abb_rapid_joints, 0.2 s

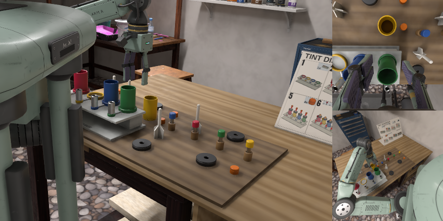R joints -27 112 60 105 -121 -110 -56, 559 -214 177, 0 0 -100, -57 -82 0, 58. Torso joints 597. Base. Camera -534 -393 498, 93 6 -36, 9 -99 6
MoveAbsJ [-26.5,112.4,60.4,105.3,-121.4,-109.9,-55.8], vmax, fine, tool0;
g_MoveTo 58.5;
Set_torso [596.9];
Set_base [0.0,0.0,0.0];

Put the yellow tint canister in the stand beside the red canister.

MoveAbsJ [-22.6,111.3,65.4,100.4,-116.7,-108.3,-52.2], vmax, fine, tool0;
g_MoveTo 69.5;
